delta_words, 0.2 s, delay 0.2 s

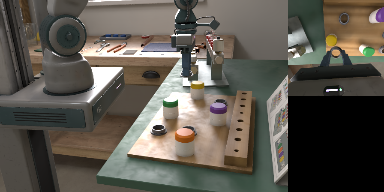R 120 290 954, 0 100 0, -24 0 -97, 36. Base. Camera 397, -2 36 93, 100 6 0

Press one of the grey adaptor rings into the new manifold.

R right 22 up 40 away 116 cw 12 close 35 B500500500
